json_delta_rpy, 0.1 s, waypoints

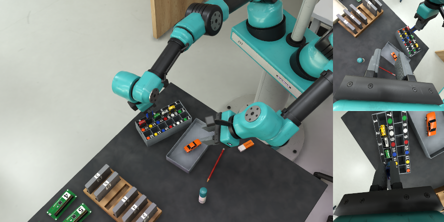R 753 -12 161, -37 4 -93, 9 100 1, 10. L 719 270 317, 49 -54 -68, -67 -74 11, 33. Camera 1121 681 1332, -29 -46 -84, -82 57 -3

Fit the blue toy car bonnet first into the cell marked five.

{"right": {"position": {"x": -0.3, "y": -3.2, "z": -8.6}, "rotation": {"roll": 0.0, "pitch": 0.0, "yaw": -0.1}, "grip": 0.00}, "left": {"position": {"x": -0.4, "y": 0.7, "z": -0.1}, "rotation": {"roll": 0.6, "pitch": 0.1, "yaw": -0.4}}}
